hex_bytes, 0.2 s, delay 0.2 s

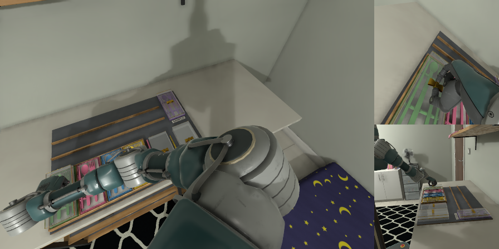R -510 665 128, -5 100 4, -42 -5 90, 6, tips 17 30 106, 19 58 108, 7 45 65, -10 41 58, -22 42 52. Base. Head -56 55. Camera 714, 0 82 57, 100 0 0

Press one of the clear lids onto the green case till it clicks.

7FA80281D800800800F9E800800800800800800800800800800800800800800800800800800800800
